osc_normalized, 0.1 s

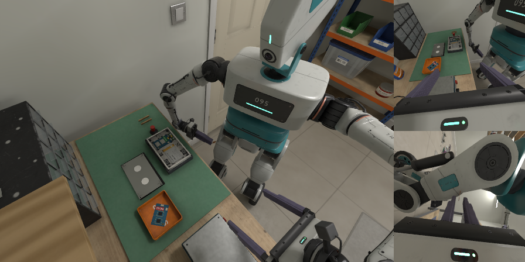R 61 -221 636, 1 100 -9, 0 9 100, 23. L 481 115 1099, -29 -76 -58, -94 35 0, 128. Base. Camera 680 64 1648, -51 -32 -80, -53 85 0

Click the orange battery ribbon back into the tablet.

[0.000, 0.000, 0.000, 0.000, 0.000, 0.000, 0.69, 0.000, 0.000, 0.000, 0.000, 0.000, 0.000, -1.00, 0.000, 0.000, 0.000]
